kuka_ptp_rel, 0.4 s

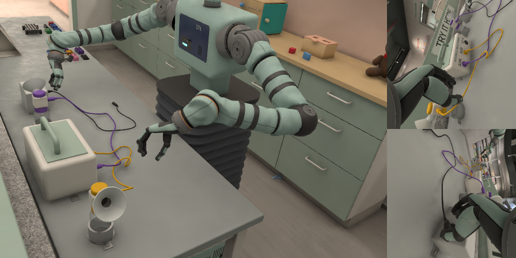R joints 25 58 -20 80 118 -73 -78, 505 -363 55, 43 -1 -90, 2 100 0, 16, tips 14 20 92, 14 59 92, 6 37 62. L joints 1 67 1 120 86 -60 -8, 433 344 152, 33 8 -94, -67 72 -17, 26, tips 12 -20 105, 18 -59 105, 4 -59 105. Torso joints 316. Base. Camera 836 1027 708, -53 -68 -51, -82 56 11

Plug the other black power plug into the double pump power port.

R: PTP_REL {A1 -11.38, A2 9.53, A3 4.20, A4 20.54, A5 -8.24, A6 12.37, A7 17.44}
R: GRIP(14.8)
R: SET_thumb({thumb_x 0.2, thumb_y 1.4, thumb_z -1.3})
R: SET_index({index_x -0.1, index_y -1.0, index_z -0.5})
L: GRIP(26.3)
SET_base({forward -0.4, left 0.1, turn_left -0.04})
